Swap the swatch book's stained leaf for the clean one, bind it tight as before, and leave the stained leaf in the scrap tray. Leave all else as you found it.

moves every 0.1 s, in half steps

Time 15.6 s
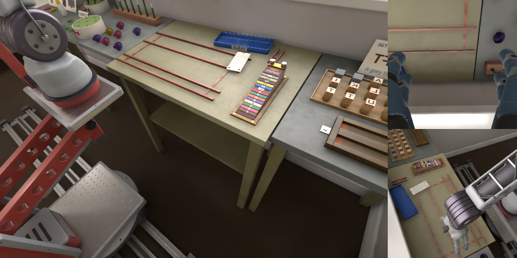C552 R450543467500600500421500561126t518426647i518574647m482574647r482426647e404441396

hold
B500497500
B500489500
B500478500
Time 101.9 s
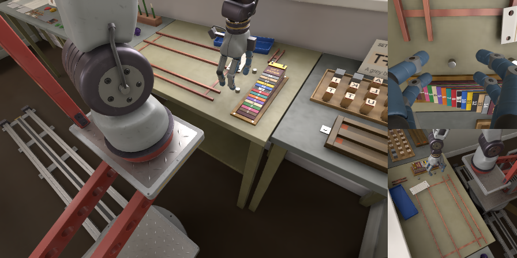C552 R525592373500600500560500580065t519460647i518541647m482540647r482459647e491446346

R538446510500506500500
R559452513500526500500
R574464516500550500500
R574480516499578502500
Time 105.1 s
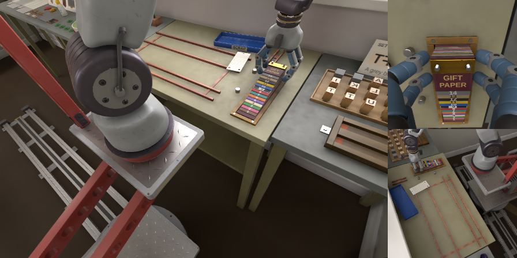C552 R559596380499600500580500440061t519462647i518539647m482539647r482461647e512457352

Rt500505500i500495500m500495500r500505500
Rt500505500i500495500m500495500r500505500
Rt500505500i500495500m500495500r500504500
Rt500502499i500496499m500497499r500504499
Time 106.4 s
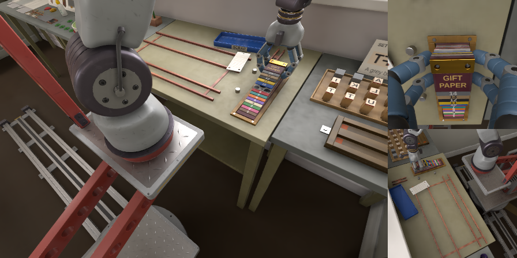C552 R559594380499600500580500440052t519466646i518534646m482534646r482467646e510456351

hold
R500498500
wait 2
R500496500
R500492500
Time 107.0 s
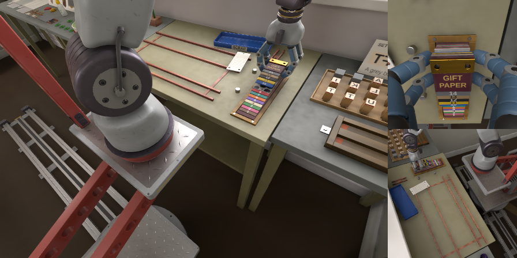C552 R559593380499600500580500440052t519466646i518534646m482534646r482467646e510456351

R500486500
R500482500
R500478500
R500474500
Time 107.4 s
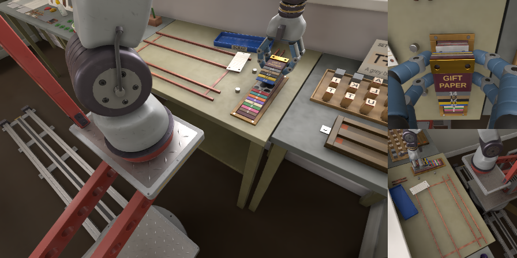C552 R559590380499600500580500440052t519466646i518534646m482534646r482467646e508454350

R497472505
R490472513
R477476528
R463478541499502502500
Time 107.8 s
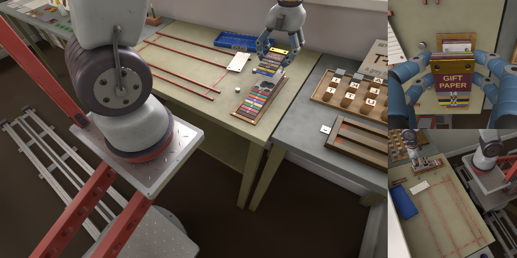C552 R557584382500600500580500440052t519466646i518534646m482534646r482467646e503452349

R452486553499506502500
R448490560500510500500
R443494564500514500500
R444498567500516500500
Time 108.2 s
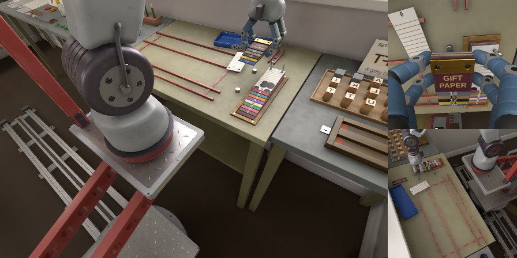C552 R546581395499600499575500434052t519466646i518534646m482534646r482467646e497450353

R444502567502518501500
R442504566502520501500
R442506566500520500500
R442508566500518500500
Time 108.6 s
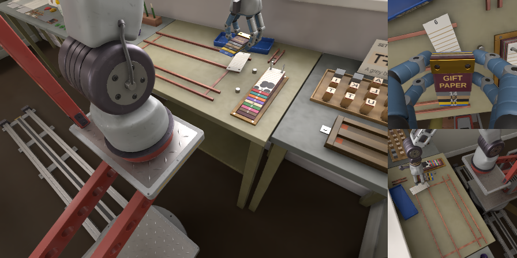C552 R534582409500600499566499425052t519466646i518534646m482534646r482467646e492451360

R443510564502518501500
R444514563502520501500
R446518564500520500500
R446522564500518500500
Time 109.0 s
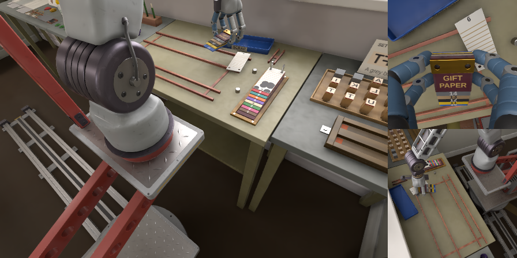C552 R523585420500600499556500417052t519466646i518534646m482534646r482467646e489454368

R447528562502516501500
R449534558502514501500
R456544549502512501500
R466548540500508500500
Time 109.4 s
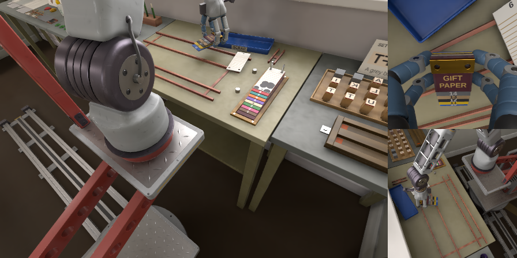C552 R513591433499600499547500411052t519466646i518534646m482534646r482467646e486459378

R478542527
R487530515
R495516504502500501500
hold
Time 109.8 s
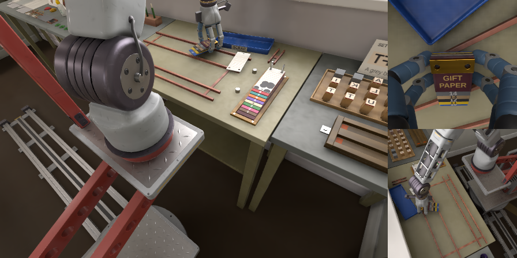C552 R508599438499600499544500410052t519466646i518534646m482534646r482467646e486463384

hold
hold
R500504500
R500508500
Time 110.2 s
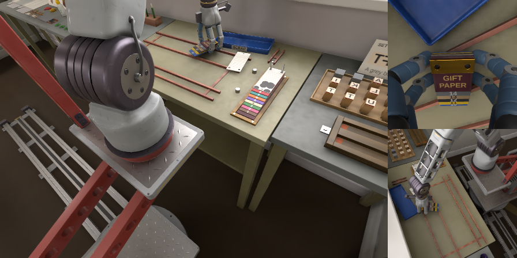C552 R508600438499600500544500410052t519466646i518534646m482534646r482467646e486463384

R500512500500502500500
R500512500
R500510500
R500508500
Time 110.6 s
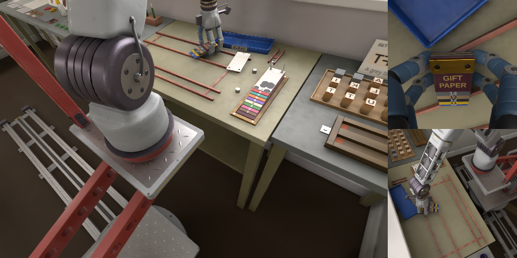C552 R508602438499600500543500410052t519466646i518534646m482534646r482467646e487465385

hold
hold
hold
Rt500501500i500498500m500499500r500501500
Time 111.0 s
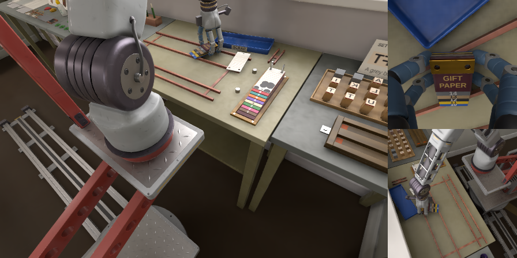C552 R508602438499600500543500410052t519466646i518534646m482534646r482467646e487465386

Rt500501500i500499500m500500501r500501500
Rt500499500i500501500m500501500r500499500
Rt500499500i500501500
Rt500498500i500501500m500501500r500498500
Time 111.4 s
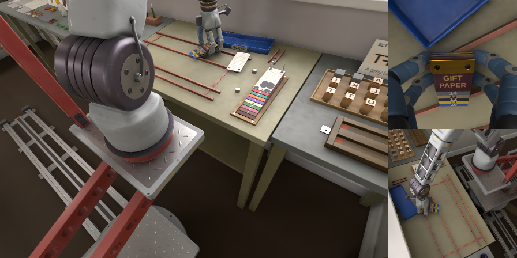C552 R508602438499600500543500410054t519465646i518535646m482535647r482466646e487465386

Ri500502500m500502500
Rt500496500i500505500m500504500r500496500
Rt500496500r500495500
Rm500503500
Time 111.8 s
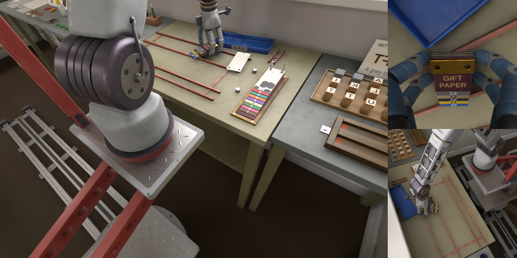C552 R508602438499600500543500410062t519461646i518539646m482539647r482461646e487465386

hold
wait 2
R500488500
R500474500
R502456501
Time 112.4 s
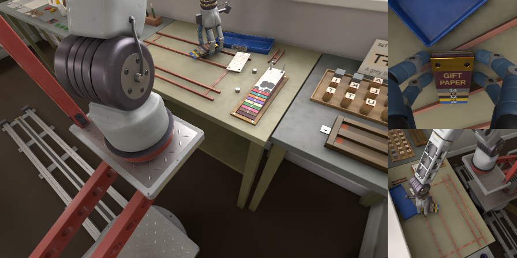C552 R508601438499600500543500410063t519461646i518540646m482540647r482460646e486463384

R505448496500498500500
R514444483500496500500
R528450467500492500500
R546458448500488500500
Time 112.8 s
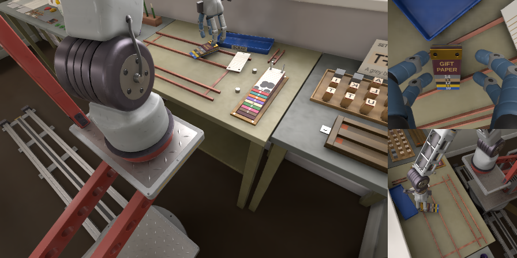C552 R511589434499600500546500411063t519461646i518540646m482540647r482460646e485457376

R559466432500484500500
R567476423498482499500
R569482419498482499500
R570488418498482499500
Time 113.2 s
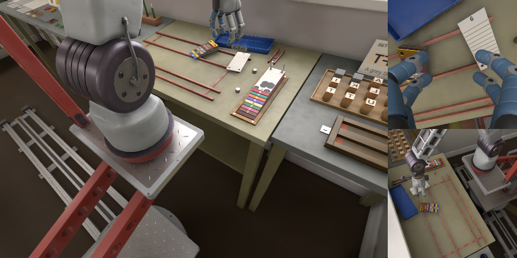C552 R524583419499600500557500418063t519461646i518540646m482540647r482460646e489453365

R570490418500482500500
R570494420500482500500
R570498418498482499500
R570500418498480499500
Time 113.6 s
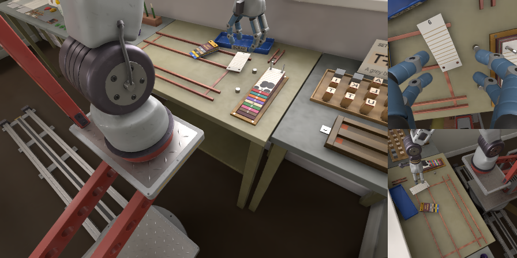C552 R539582402499600500567501426063t519461646i518540646m482540647r482460646e495451357

R571502419498480499500
R571508419498482499500
R567514423498482499500
R553516438501486498500
